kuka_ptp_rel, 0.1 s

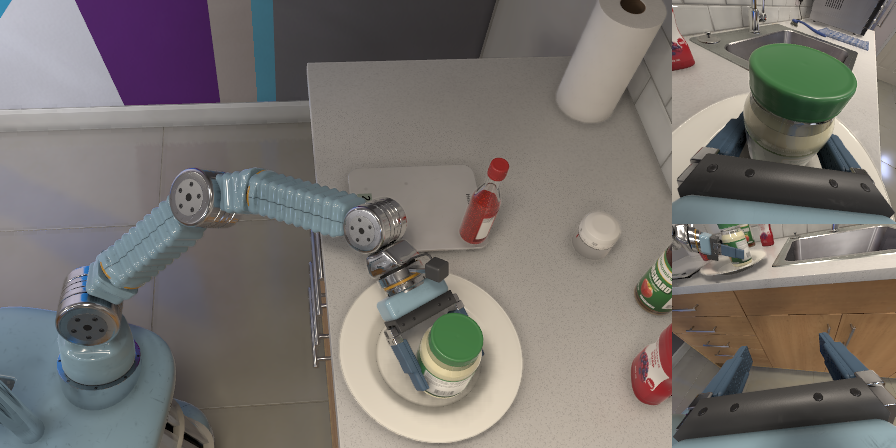R joints 0 -45 -2 123 20 48 133, 326 -252 928, 81 40 -42, 45 -89 2, 94. L joints 16 36 55 55 -15 51 146, 689 80 958, 59 -70 -41, -77 -64 0, 86. Torso joints 242. Camera 543 -318 1896, -4 54 -84, 99 15 5

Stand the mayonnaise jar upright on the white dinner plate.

L: GRIP(94.0)
